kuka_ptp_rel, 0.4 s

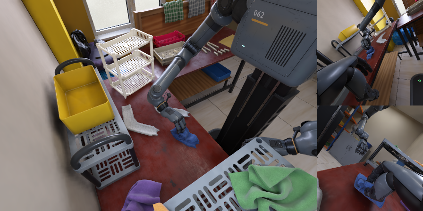R joints 5 34 -29 91 100 -74 -94, 366 -90 43, -12 47 -87, -20 85 49, 10, tips 17 31 123, 24 57 125, 6 59 124, -13 52 121. L joints -60 53 -32 125 -7 5 6, 158 177 57, 18 -17 -97, -69 68 -25, 52, tips 17 -12 124, 27 -81 124, 6 -81 124, -16 -82 121. Torso joints 756. Base. Camera 669 255 743, -30 -59 -75, -87 49 -3

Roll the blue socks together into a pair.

R: PTP_REL {A1 1.16, A2 3.48, A3 -7.15, A4 11.58, A5 -14.66, A6 5.29, A7 14.55}
R: GRIP(7.6)
R: SET_index({index_x -0.1, index_y 1.0, index_z 0.5})
L: PTP_REL {A1 -0.13, A2 0.07, A3 0.08, A4 0.12, A5 0.00, A6 0.03, A7 0.01}
L: GRIP(52.3)
